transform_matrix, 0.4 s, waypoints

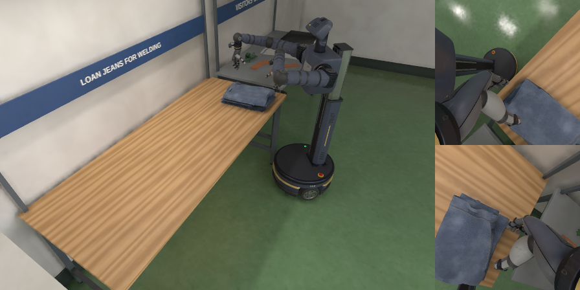R 531 -360 254, -45 43 -78, 56 -55 -62, 85, tips 15 -3 124, 21 96 125, 4 97 125, -13 98 121, -27 96 107. L 355 -40 251, 42 -46 -78, 53 -58 62, 85, tips 15 3 124, 21 -95 127, 4 -97 125, -13 -98 121, -28 -98 106. Base. Camera 874 1768 1184, -4 -77 -63, -99 9 -4
right matrix: 0.701 0.558 -0.445 0.531 0.714 -0.550 0.434 -0.360 -0.002 -0.622 -0.783 0.254; gripper: 0.085; thumb: 0.015 -0.003 0.124; index: 0.021 0.096 0.125; middle: 0.004 0.097 0.125; ring: -0.013 0.098 0.121; little: -0.027 0.096 0.107
left matrix: 0.737 0.527 0.423 0.355 0.676 -0.578 -0.458 -0.040 0.003 0.623 -0.782 0.251; gripper: 0.085; thumb: 0.015 0.003 0.124; index: 0.021 -0.095 0.127; middle: 0.004 -0.097 0.125; ring: -0.013 -0.098 0.121; little: -0.028 -0.098 0.106
base: 0.000 0.000 0.000

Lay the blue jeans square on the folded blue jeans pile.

right matrix: 0.785 0.489 -0.381 0.467 0.620 -0.623 0.477 -0.370 -0.004 -0.611 -0.792 0.266; thumb: 0.014 -0.004 0.124; ring: -0.012 0.098 0.122; little: -0.027 0.098 0.106
left matrix: 0.834 0.433 0.342 0.374 0.552 -0.663 -0.506 0.010 0.008 0.611 -0.792 0.261; gripper: 0.084; thumb: 0.015 0.004 0.125; index: 0.021 -0.099 0.125; middle: 0.004 -0.098 0.125
